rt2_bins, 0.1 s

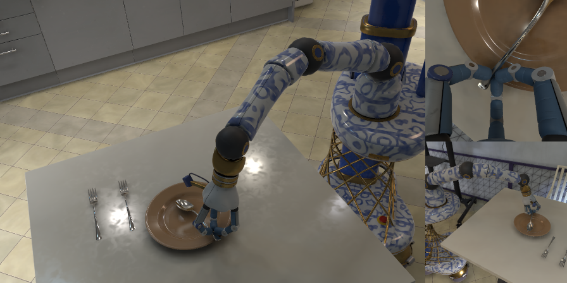R 684 -332 33, 31 -14 -94, -77 54 -33, 4, tips 0 -15 132, 6 4 132, -7 5 132. Camera 1273 -54 879, -70 -31 -65, -34 94 -7

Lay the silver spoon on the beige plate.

0 128 128 128 128 128 128 255 128 128 128 128 128 128 128 128 128
